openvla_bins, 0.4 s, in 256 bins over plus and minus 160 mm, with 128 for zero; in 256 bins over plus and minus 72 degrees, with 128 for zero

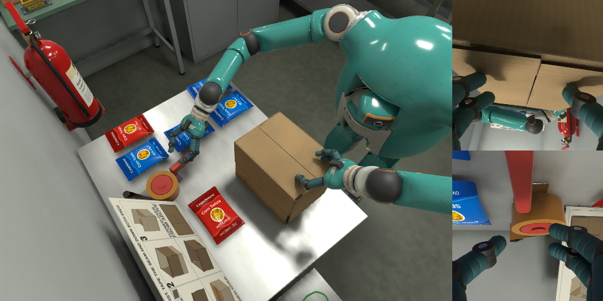R -165 12 1036, -49 83 28, 74 56 -38, 45, tips 0 -32 145, 12 30 147, -12 30 147. L 237 46 843, -39 -12 91, -74 62 -24, 76, tips 0 46 145, 12 -51 146, -12 -43 147. Base. Camera 987, -4 -52 -86

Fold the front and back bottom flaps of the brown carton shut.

129 132 137 127 129 128 91 128 128 128 128 128 128 128 128 128 128 128 128 128 128 128 155 128 130 127 128 127 128 128 126 128 128 128 128
